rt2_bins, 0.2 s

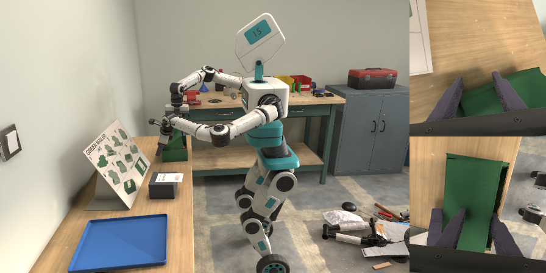R 531 6 127, 4 0 -100, -100 -6 -4, 48. L 635 69 59, 33 -48 -81, -13 -88 47, 60. Base. Camera 419 1564 698, -3 -93 -36, -100 4 -3

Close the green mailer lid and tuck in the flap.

0 124 128 122 129 112 128 160 128 128 128 128 128 128 136 128 128 128
